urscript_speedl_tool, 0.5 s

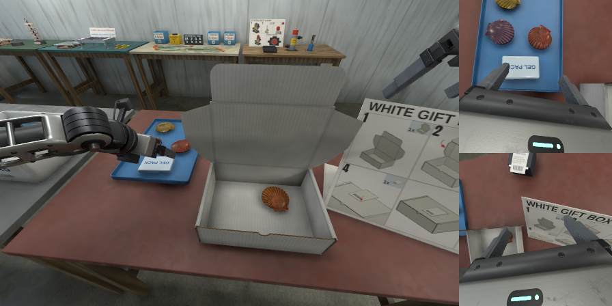R 354 122 304, -1 88 47, 100 0 2, 110. L -221 334 374, 12 79 60, 97 2 -23, 102. Base. Head 3 42. Camera 440, 0 67 74, 100 0 0

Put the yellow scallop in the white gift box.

speedl(in_tool([0.000, 0.000, 0.000, 0.00, 0.00, 0.00]), a=5) # right
rq_move(0) # right
speedl(in_tool([0.129, -0.132, 0.149, 0.12, 0.14, -0.14]), a=5) # left
rq_move(19) # left
set_base([0.000, 0.000, 0.000])
set_head([0.00, 0.00])
